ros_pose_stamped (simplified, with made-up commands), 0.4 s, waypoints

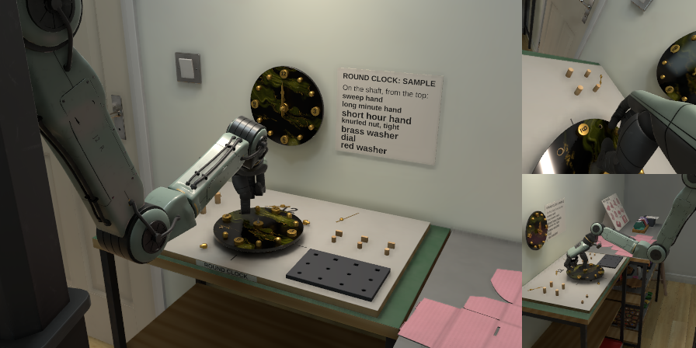R 638 -132 915, 2 -4 -100, 97 23 1, 11, tips 22 35 129, 24 77 131, 8 52 88, -13 49 78. Base. Camera -572 -467 1517, 90 22 -38, 23 -97 -2
pose: {position: {x: 0.6381, y: -0.1319, z: 0.9149}, orientation: {x: 0.619, y: 0.785, z: -0.010, w: 0.019}}
gripper: {position: 0.0105}
thumb: {thumb_x: 0.0224, thumb_y: 0.0349, thumb_z: 0.1287}
index: {index_x: 0.0237, index_y: 0.0767, index_z: 0.1308}
middle: {middle_x: 0.0080, middle_y: 0.0524, middle_z: 0.0878}
ring: {ring_x: -0.0134, ring_y: 0.0490, ring_z: 0.0782}
base: {forward: 0.0000, left: 0.0000, turn_left: 0.000}

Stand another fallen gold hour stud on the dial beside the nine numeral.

pose: {position: {x: 0.5126, y: -0.0660, z: 0.9023}, orientation: {x: 0.580, y: 0.810, z: -0.050, w: 0.071}}
gripper: {position: 0.0097}
thumb: {thumb_x: 0.0225, thumb_y: 0.0359, thumb_z: 0.1287}
index: {index_x: 0.0241, index_y: 0.0767, index_z: 0.1307}
middle: {middle_x: 0.0080, middle_y: 0.0523, middle_z: 0.0891}
ring: {ring_x: -0.0134, ring_y: 0.0486, ring_z: 0.0795}
